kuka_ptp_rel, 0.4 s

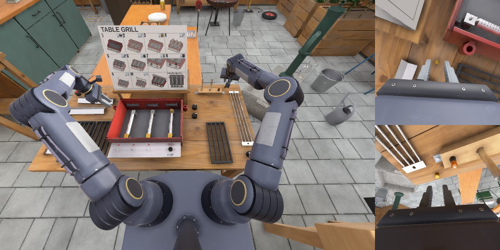R joints 13 61 27 51 -63 51 -142, 751 -280 915, 48 -13 -87, 27 96 0, 24. L joints 31 50 2 48 0 77 -106, 574 454 907, 9 -33 -94, -97 -26 0, 31. Torso joints 505. Base. Camera 44 -1 1504, 53 -1 -85, -2 -100 0

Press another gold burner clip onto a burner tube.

R: PTP_REL {A1 0.54, A2 1.35, A3 -0.40, A4 -0.76, A5 -0.13, A6 -1.30, A7 -0.37}
